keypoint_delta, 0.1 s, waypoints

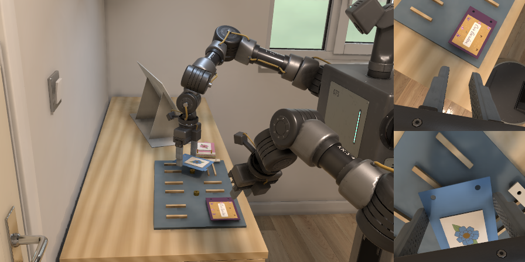R -12 603 1257, -1 100 0, 49 0 87, 84. L 130 507 867, -23 82 52, 91 -1 40, 28. Base. Camera 1483, 1 37 93, 100 -4 0

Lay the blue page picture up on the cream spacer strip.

R521500558573501494428500507 L500500500500499500500499500 B499500501
